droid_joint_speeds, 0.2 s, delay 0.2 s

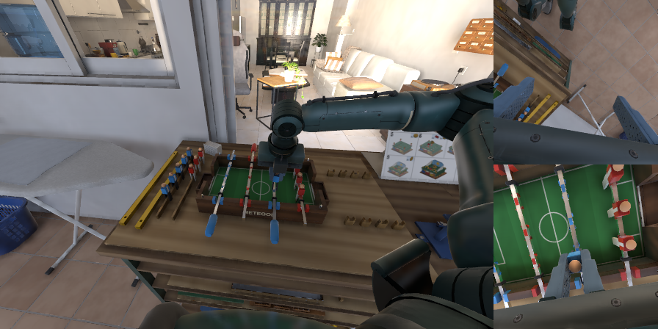R joints 110 57 -111 118 83 -81 -91, 444 -262 131, 22 -12 -97, -48 -88 0, 16. L joints 3 135 40 116 149 -97 46, 266 232 394, 0 0 -100, 0 100 0, 110. Torso joints 402. Base. Head -22 38. Camera 109 -32 482, 73 -30 -61, -37 -93 0

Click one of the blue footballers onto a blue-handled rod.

[-0.04, -0.05, -0.18, -0.01, -0.11, 0.18, 0.06, 1.00, 0.00, -0.01, 0.00, 0.02, -0.01, 0.01, 0.01, 0.00, 0.006, 0.000, 0.000, 0.00, 0.00, 0.00]
